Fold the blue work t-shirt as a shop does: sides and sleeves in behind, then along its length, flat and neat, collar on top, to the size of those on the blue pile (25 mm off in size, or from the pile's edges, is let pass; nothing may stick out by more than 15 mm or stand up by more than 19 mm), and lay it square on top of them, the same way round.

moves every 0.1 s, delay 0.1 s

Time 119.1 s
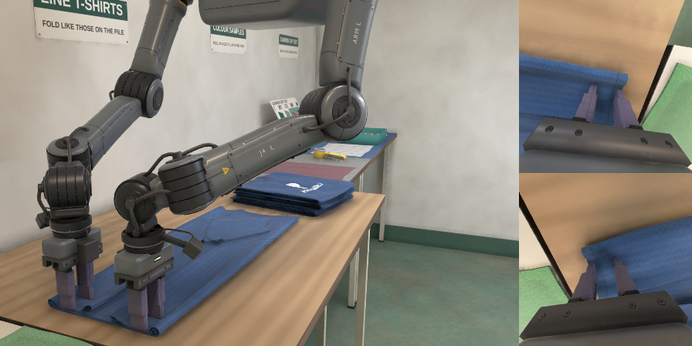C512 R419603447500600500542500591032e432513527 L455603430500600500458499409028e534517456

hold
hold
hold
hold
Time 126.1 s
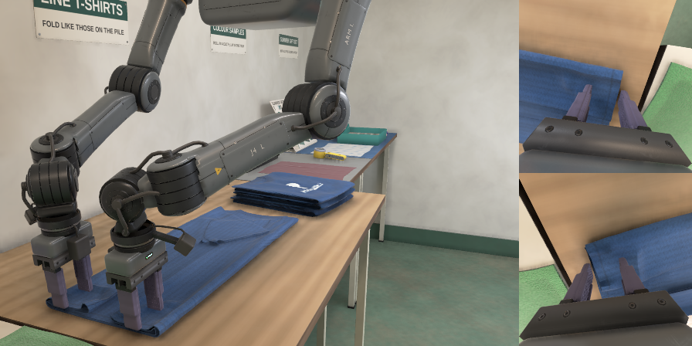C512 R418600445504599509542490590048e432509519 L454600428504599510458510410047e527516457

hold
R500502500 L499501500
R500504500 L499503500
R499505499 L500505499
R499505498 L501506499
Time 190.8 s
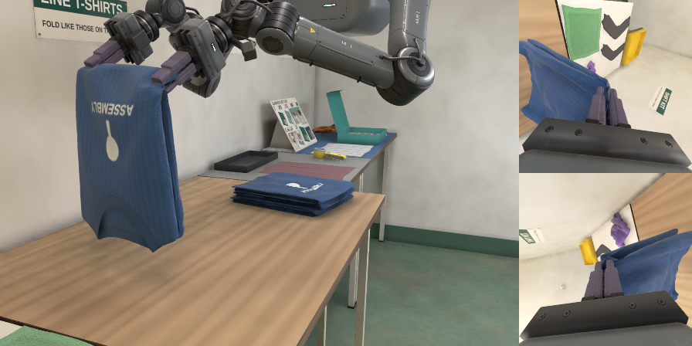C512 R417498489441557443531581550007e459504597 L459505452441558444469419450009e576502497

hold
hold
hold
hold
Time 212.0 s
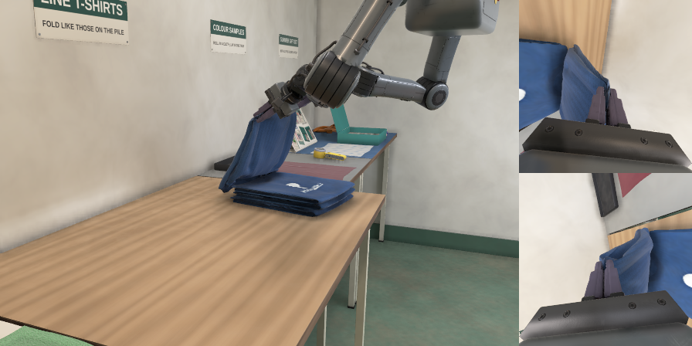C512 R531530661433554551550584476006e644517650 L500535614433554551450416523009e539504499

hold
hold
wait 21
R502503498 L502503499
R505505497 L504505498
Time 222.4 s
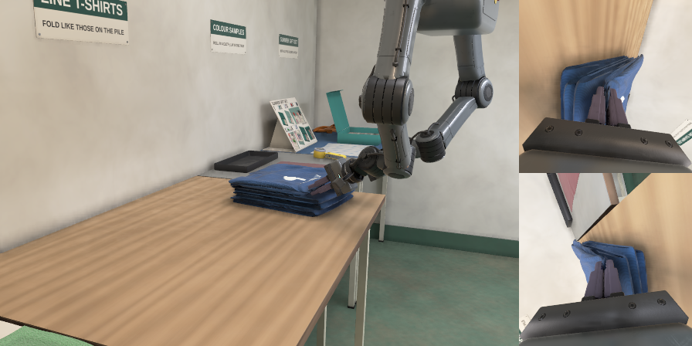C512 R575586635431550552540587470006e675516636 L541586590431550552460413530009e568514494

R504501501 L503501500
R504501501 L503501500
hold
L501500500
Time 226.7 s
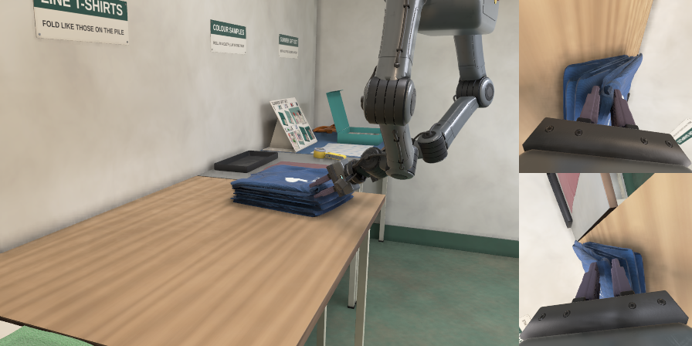C512 R576587636431549552539587470024e676516637 L542586590430549552460413529023e569514494

R507501495 L508501496
R508501495 L509501495
R507500496 L508500496
R507500496 L507500496
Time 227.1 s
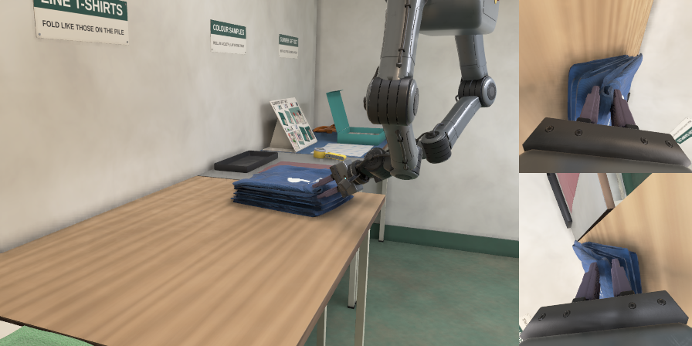C512 R579587634431550552540587470024e678516636 L545587588430549552460413530023e570514494

R509500495 L509501494
R511500494 L510500493
R511500494499500499500 L511500492
R512499494 L511499492499500499500e501499497
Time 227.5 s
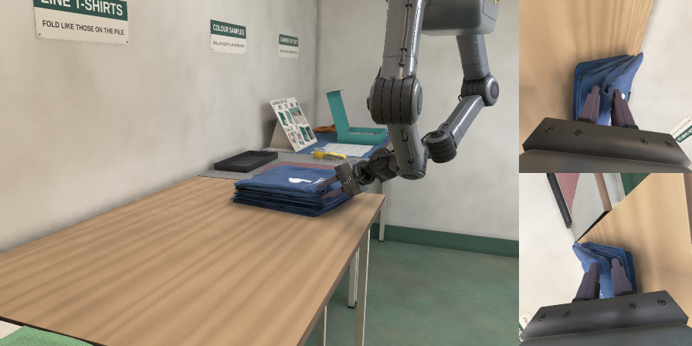C512 R583587632431550552540587470024e681515635 L549586586431549552460413530023e572514492

R514496494499500499500 L513497490498500498500
R517493493498500498500e510495505 L514494489498499498500
R515491494498499497500 L512492490498499497500
R510490496498499496500 L507489492498499496500
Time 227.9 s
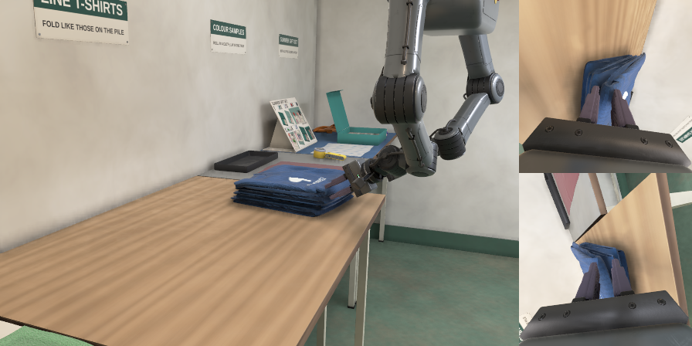C512 R590584629432553551542585468024e685512637 L554584581432553550458415532024e573512488

R504488499497499495500 L501487493497499495500e503494486
R497484504496498494500 L495484495495498494500e503494485
R492479510495497492500 L492479498495497492500
R488476515494497491500 L488476499495497492500
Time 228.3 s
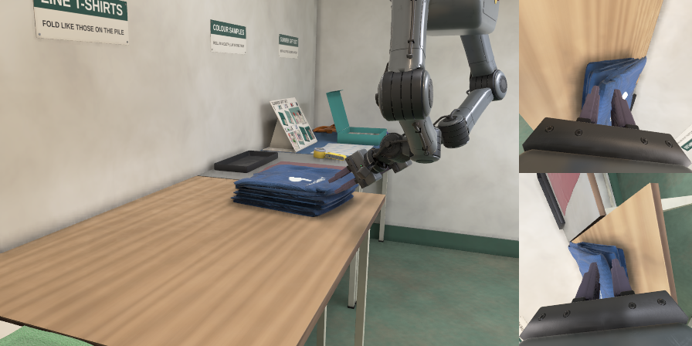C512 R591578629436562546551579465024e688510643 L555578579436562545449421535024e573510483

R485475517494497492500 L485475499494497492500
R484476519494496492500 L483476501494496491500
R483478520494497491500 L482478504494496490500
R482481519493498490500 L480481507493498490500
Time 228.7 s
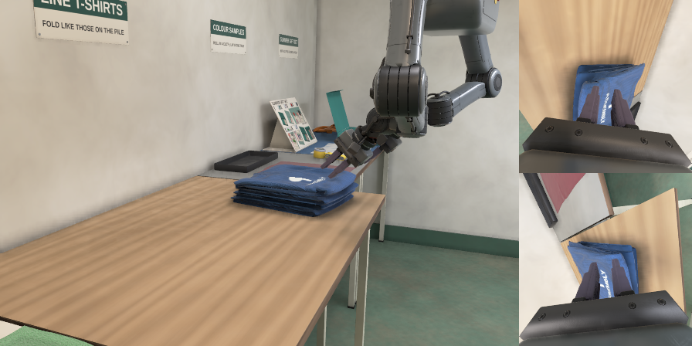C512 R584567637443574536562568461024e686508653 L548567579443574536437432539024e569509482

R479484518493499489500 L478484508493499490500
R476485521493499489500 L474486511493500489500
R474486521493500489500 L470486513493500489500
R474487522494500489500 L468487514494500490500
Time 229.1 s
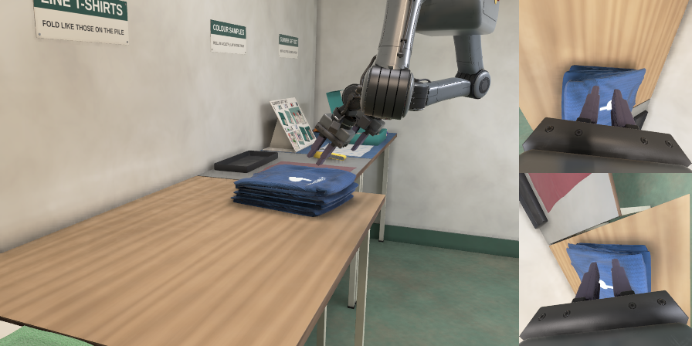C512 R576561645454584528572554456024e681509658 L539561582454584528428446544024e564509486

R476489521494500490500 L469489513494500490500
R478493522493500490500 L468493510493499490500
R474494523494500490500 L466494513494500490500
R472496521494500490500 L467495514494500490500
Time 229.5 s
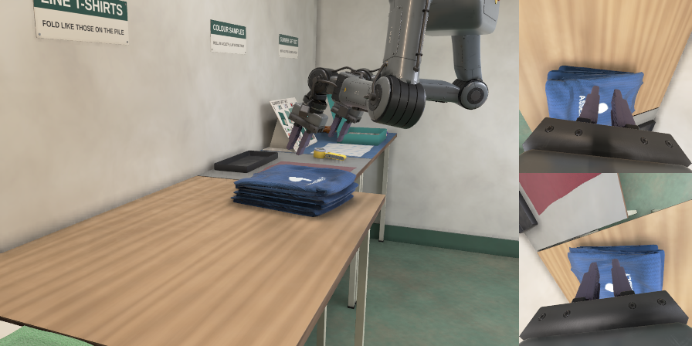C512 R563556655470594518580535451024e665519637 L523556589470594518420465549024e575518503

R475497520495500491500 L472498513495500491500
R477499517496500493500 L473500512496500493500
R478500516496501494500 L475501512496500494500
R479501515496501494500 L477501512496500494500
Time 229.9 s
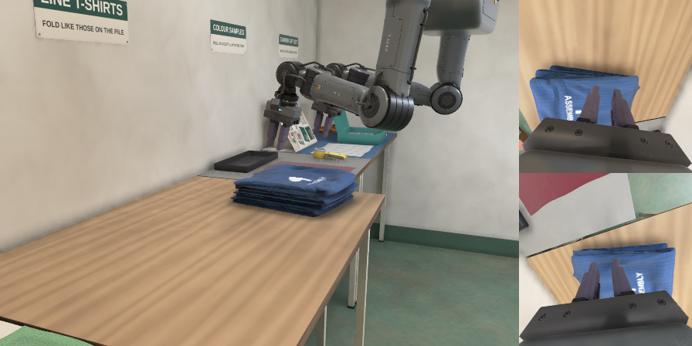C512 R552555664482598511584521449024e645520636 L510555594483598511417479551024e570519521

R479501514497500494500 L478501511496499495500
R481501513497500495500 L480501511497499495500
R483501512497500495500 L482501511497500495500
R484502511497500495500 L484502510497500496500
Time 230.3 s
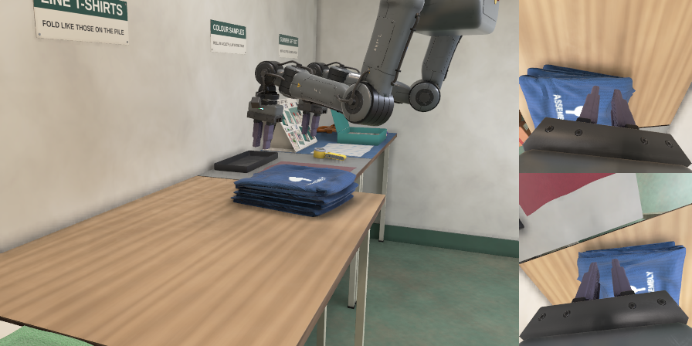C512 R543555670491599505585510448024e630517639 L501555599491599506415490551024e563517533

R485502510498500496500 L484502509498500496500
R487503508498500497500 L486502508498500496500
R488503507498500497500 L488502508498500497500
R489503507499500497500 L489502506498500498500
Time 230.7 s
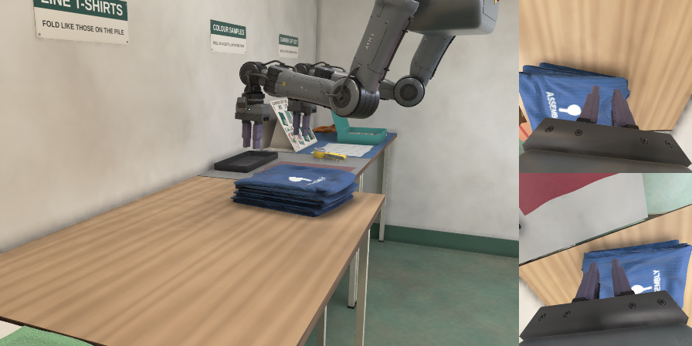C512 R537557674497600501585503448024e620513641 L494556604498600502414497552024e557514541

R492502505499500498500 L491502505499500498500
R496501502
hold
hold
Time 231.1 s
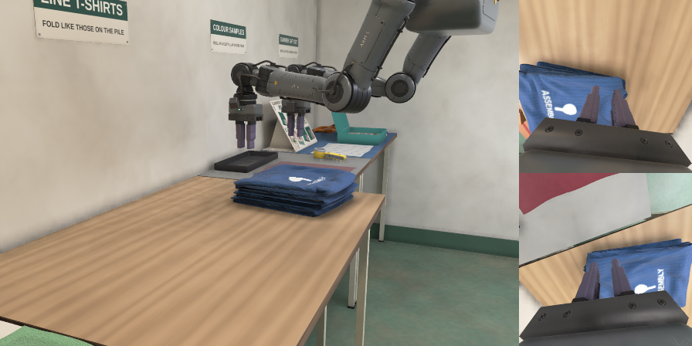C512 R534557676500600500585500448024e617512642 L491557605500600501414500552024e556512544

hold
R499504503 L498504499
R498510506 L496509498
R497514507 L495512497
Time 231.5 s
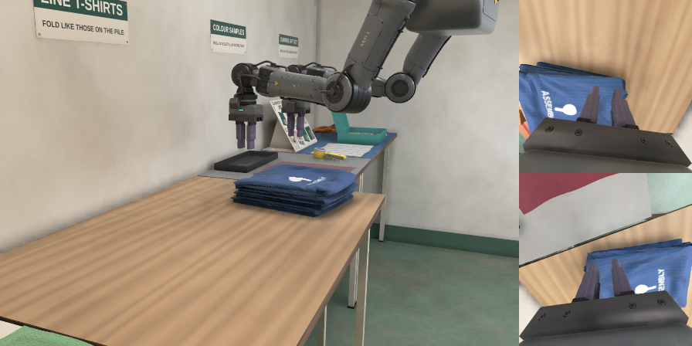C512 R534559676500600500585500448024e617512642 L491558605500600500414500552024e556513545

R496518508 L494514497
R496521509 L494517497
R496524509 L493520497
R496526508 L494521498
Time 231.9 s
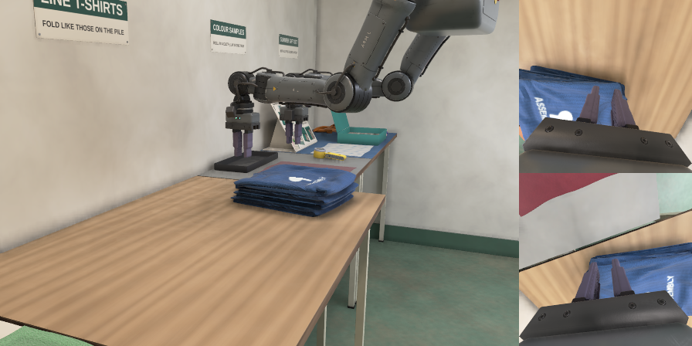C512 R532566680500600500585500448024e614510642 L488564604500600500414500552024e556512546

R496527507 L494522498
R497528505 L495523498
R497528504 L496522499
R498527502 L497521501
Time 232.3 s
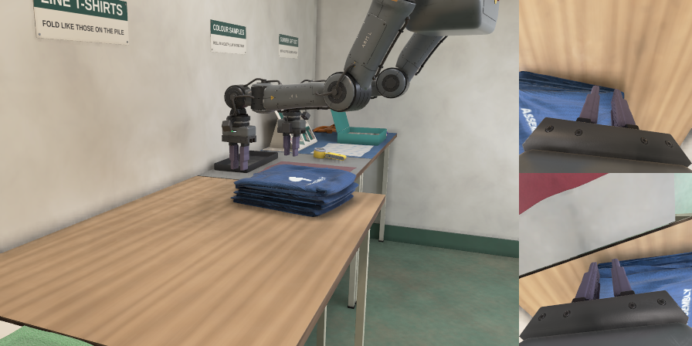C512 R530580683500600500585500448024e609507643 L486576603500600500414500552024e556511549

R498525501 L498520501
R498523500 L499518501
R498520499 L500516501
R498517498 L500513501
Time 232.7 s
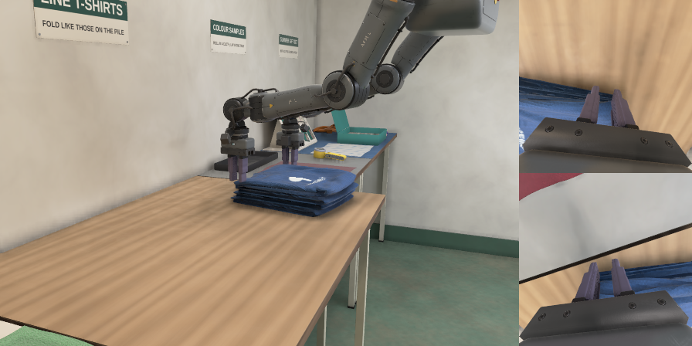C512 R530591683500600500585500448024e605504645 L485584603500600500414500552024e556510551

R499513498 L500510501
R499506498 L500506502e499497506
R499501498 L501502502
R498498498 L501501503
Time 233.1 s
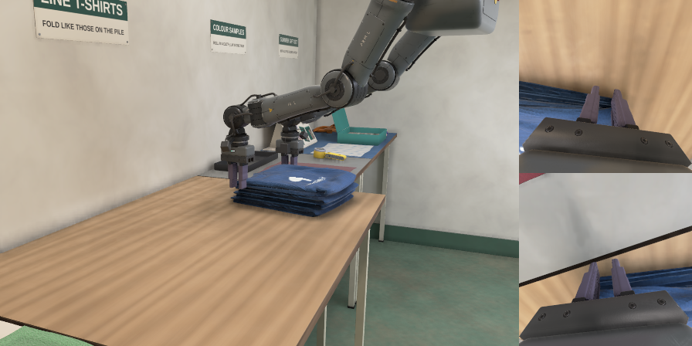C512 R529595682500600500585500448024e603503646 L485588604500600501414500552024e555509553

R498498496 L502502502
R497498496 L503502503
R497497496 L503501504
R497496496 L503501505
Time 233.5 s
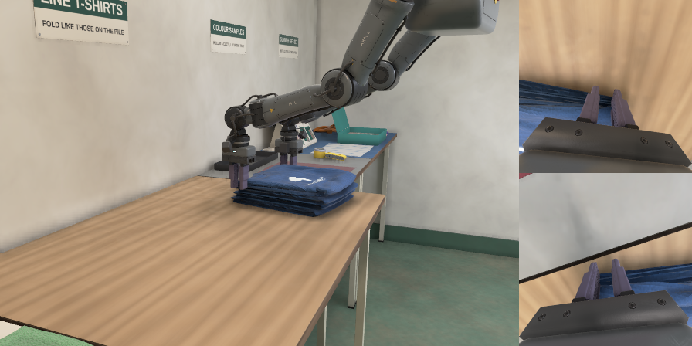C512 R528594681500600500585500448024e603503645 L486589605500600500414500552024e556509554

R498495496 L503502505
R498495496 L503502505
R498495496 L503501505
R498495496 L502501505
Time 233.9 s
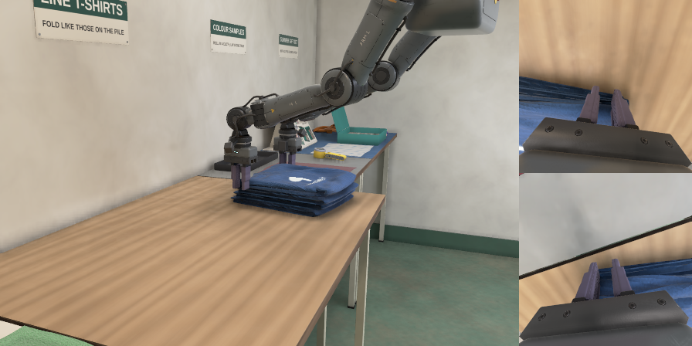C512 R527592679500600500585500448024e603504644 L487589607500600501414500552024e556508555

R498495496 L502502504
R498496496 L502502504
R498497497 L503501504
R498498498 L503501504
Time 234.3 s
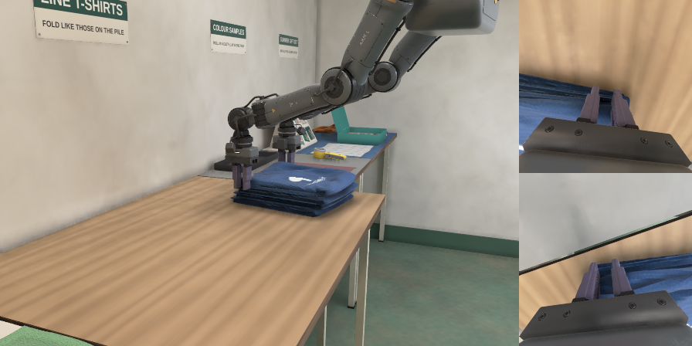C512 R526590677500600500585500448024e604504643 L488590609500600500414500552024e556508556

R499498498 L503502503
hold
hold
hold
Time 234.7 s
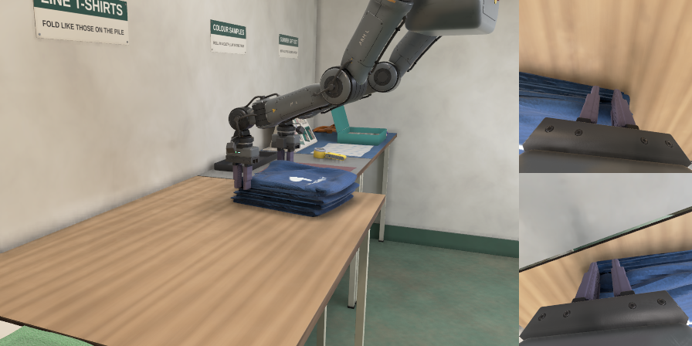C512 R525589676500600500585500448024e604504642 L488590610500600500414499552024e556508557

hold
hold
R501500501
hold
R501500501
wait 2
R501500502 L502502500
R502500503 L502501499
R502500503e498499498 L501500498
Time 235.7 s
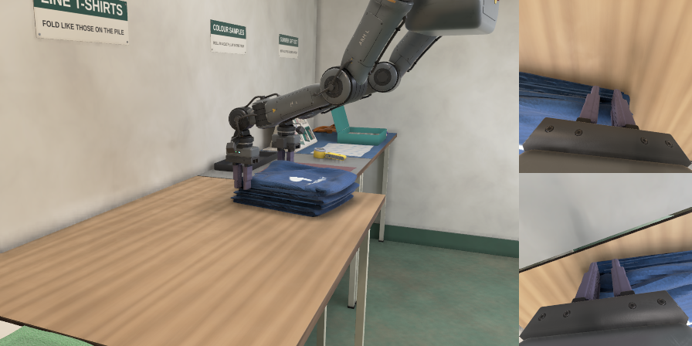C512 R526590677500600500585500448024e604504642 L488590610500600501414499552024e556508557

R503500503 L500500497
R503500504 L497499495
R505500508 L496497494
R505498510 L494495491
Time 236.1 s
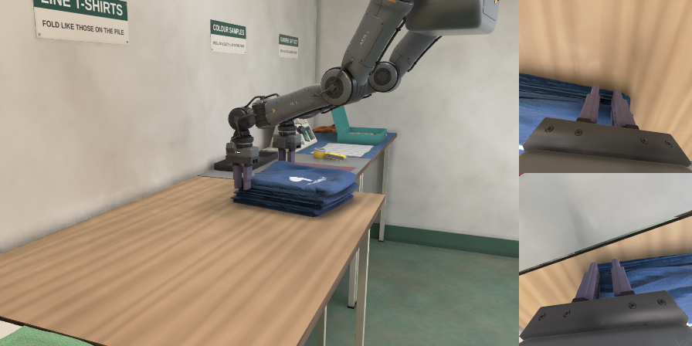C512 R527590679500600500585500448024e604504643 L488589608500600500414500552024e556508555

R506495510 L493493489
R505492507 L495491492
R504488502 L499488497
R503481498 L502482500
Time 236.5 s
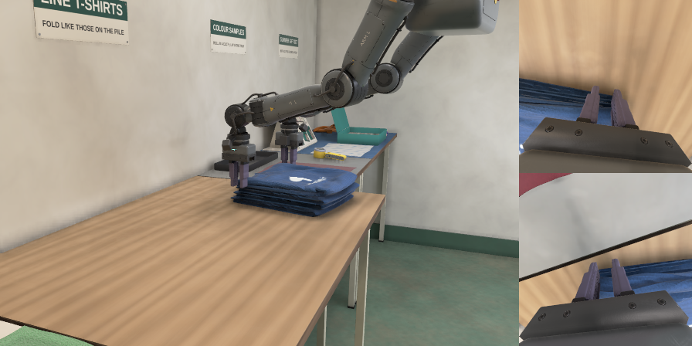C512 R529587682500600500585500448024e607506643 L486586605500600501414500552024e556510552

R502475495 L504477501
R502476492 L506478503
R501479491 L508481504
R500484489 L509485505
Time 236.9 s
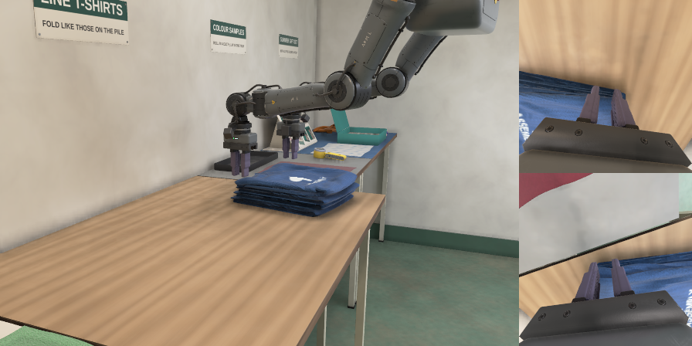C512 R530576680500600500585500448024e611509641 L488576605500600501415499552024e558511549

R499488487 L509488507
R499491485 L509490508
R499493485 L510492508
R498494487 L509495507
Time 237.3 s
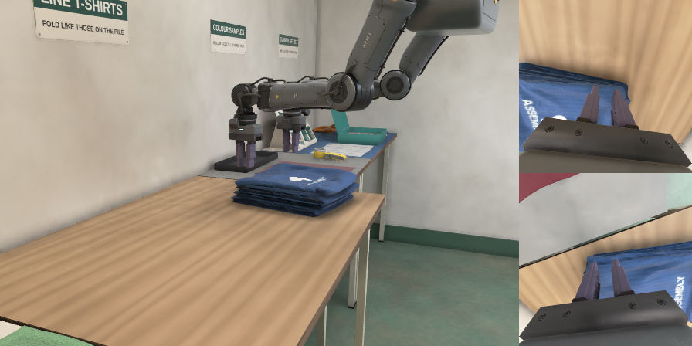C512 R530571674500600500585500448024e613510639 L492571608500600501415500552024e559512549

R498496489 L507496506
R499498494 L504498504
hold
L500500500
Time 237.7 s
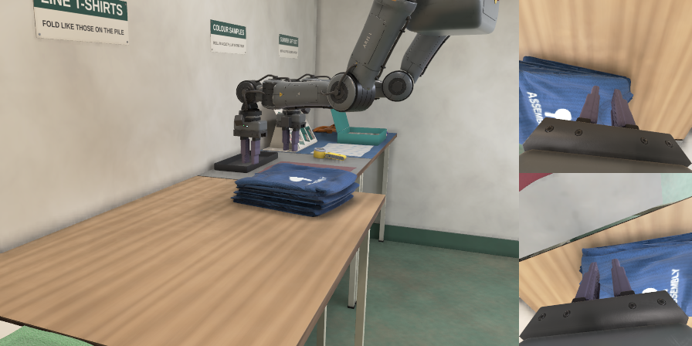C512 R529570670500600500585500448024e614511638 L494570611500600500414500552024e559512549

hold
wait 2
R499500500
hold
R499500499
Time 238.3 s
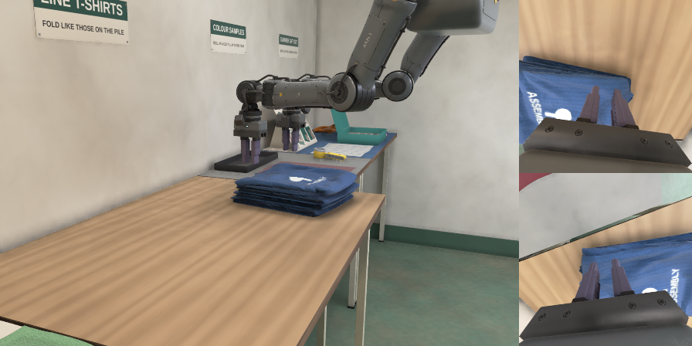C512 R529570670500600500585500448024e613511638 L494570611500600501414500552024e559512549

hold
R500500500
hold
B503497500
B512489500
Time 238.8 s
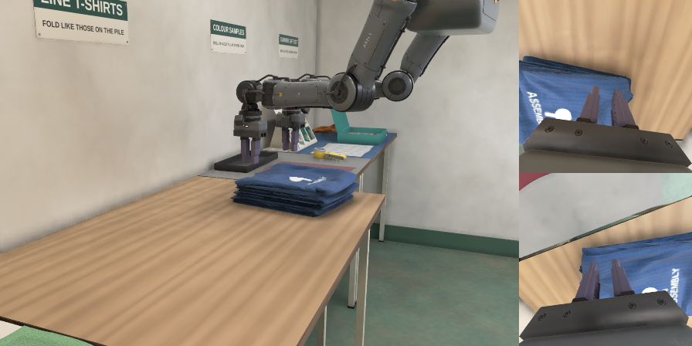C512 R529570670500600500585500448024e613511639 L494570611500600500414500552024e559512550

B523478500
L499499505500500500500 B532470500
L500499504 B537465501
B537466501
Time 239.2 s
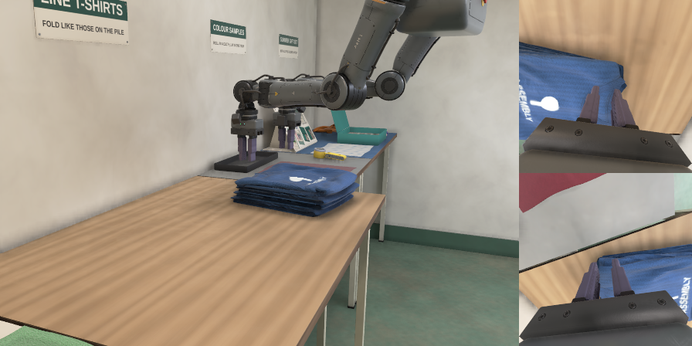C512 R525570685500600500585500448024e610511650 L491570625500600500414500552024e556512561

B531471500
B521480500
B509492500
hold
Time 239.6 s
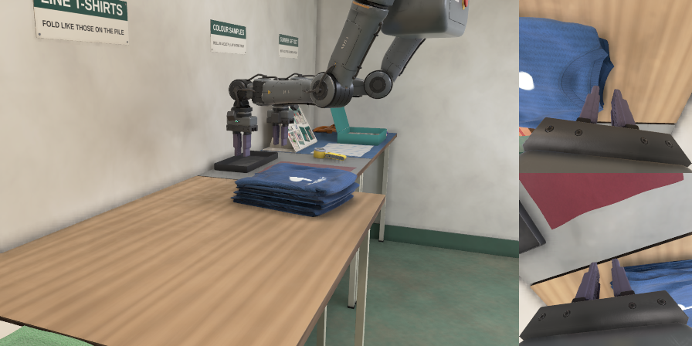C512 R521569702500600500585500448024e605511669 L487570642500600500414500552024e551512580

hold
hold
hold
hold
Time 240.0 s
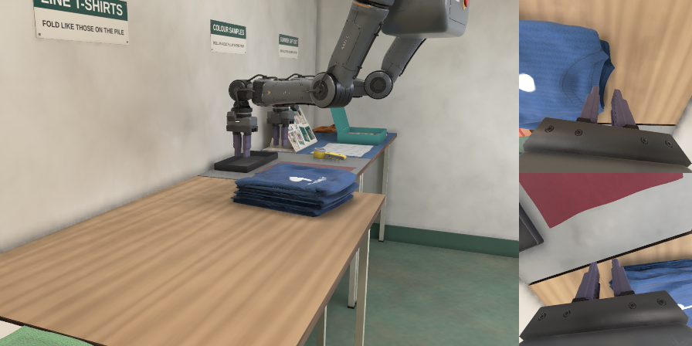C512 R521570700500600500585500448024e606511669 L487570641500600500414500552024e551512579

hold
hold
hold
R502501500499500501500 L504500503
R505502500498500501503 L508500506500500500503
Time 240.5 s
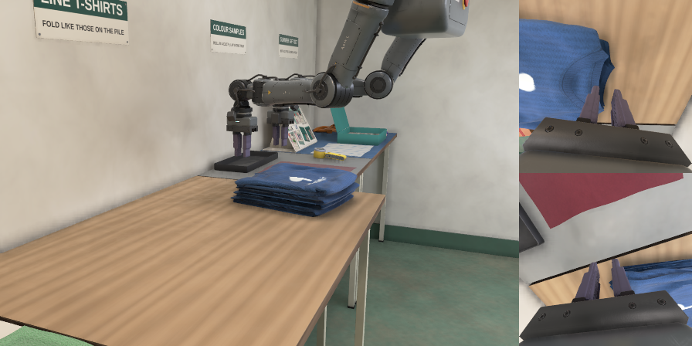C512 R521570700500600500585500448024e606511668 L487570641500600500414500552024e552512579

R507502499497500502500 L511501508
R507502499496500502500 L512501510
R508503499495500502500 L514500511499500499500
R509503500495500503500 L516501513499500499505
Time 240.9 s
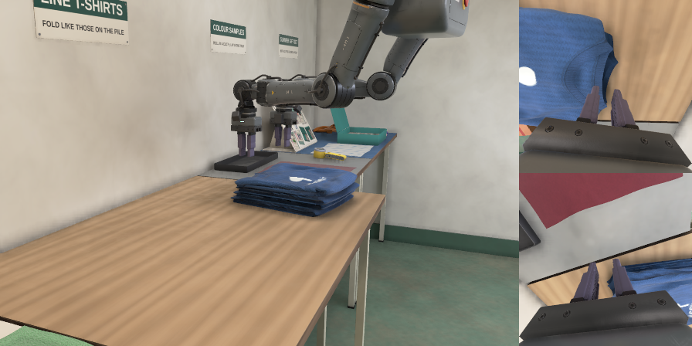C512 R524571700497600494586500448027e608512665 L492570645500600500414500552024e553512580

R510503499495500504500 L516501514
R509504498495500503500 L516502513500500499500
R506503499497500502500 L510501507
R501500500499500501503
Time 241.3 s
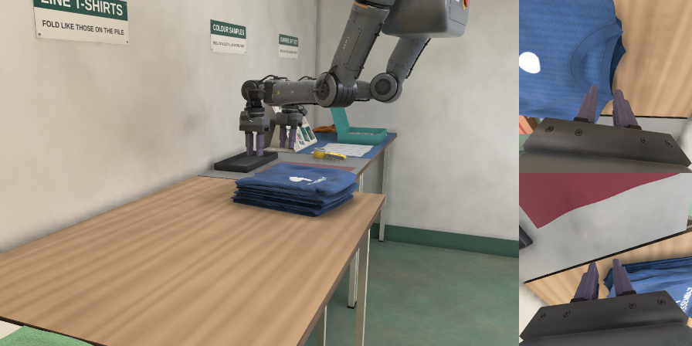C512 R528572699492599487585500448027e611514661 L499571650502600499414502552029e555512582

hold
hold
hold
R502501500499500500500e503501502 L503501503500500500503
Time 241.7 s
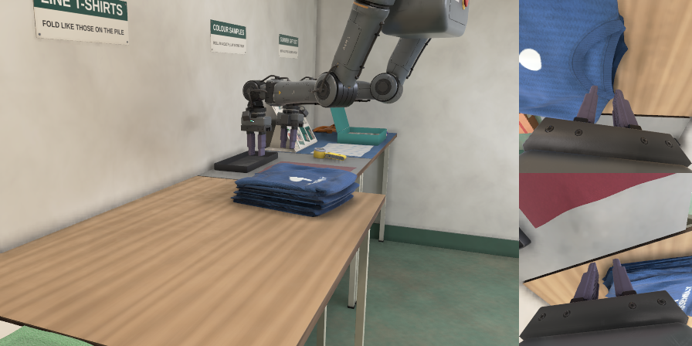C512 R528572699492599487586500448030e610514661 L499570650502600499414502552029e555512582

R506502499496500502500 L510502509
R510503499495500503500 L514502513
R506503499
R500501499499500501503e498499503 L501500501
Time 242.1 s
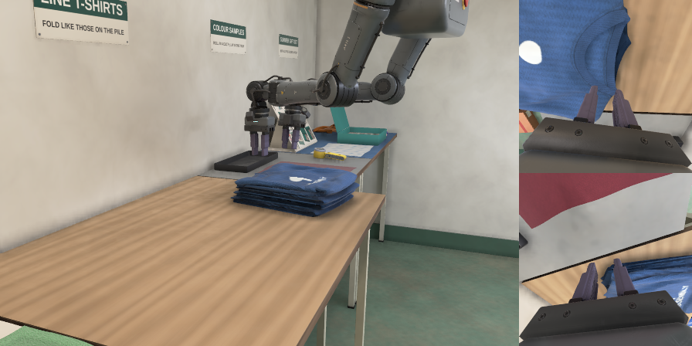C512 R531573699489598482586500448030e611514658 L503571654502600499414502552032e556512584

Re497498506
L500500501500500499500
Re497499506
R500500500e496498509
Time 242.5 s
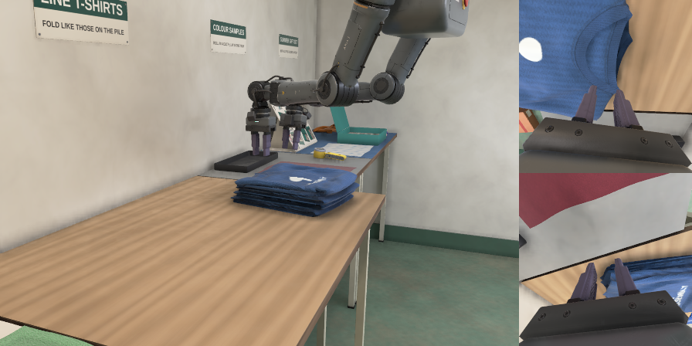C512 R531573699489598482586500448033e610514661 L503571654502600499414503552032e556511584

R502500501499500500500e496498506 L502500503
R505502499496500502500e496498499 L510502509499500500500
R507503498494500503500e496499496 L513503512
Re497499500 L508502508
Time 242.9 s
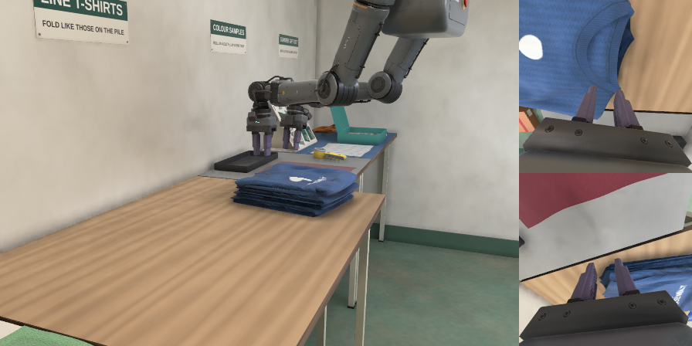C512 R532574699487597478586500448033e609513661 L506572656502600498414503552032e557511586

R500501500e498499507
Re498498510
R501500500499500501504e498498509 L502500501500500499503
R504502499497500502500e497498503 L508503508
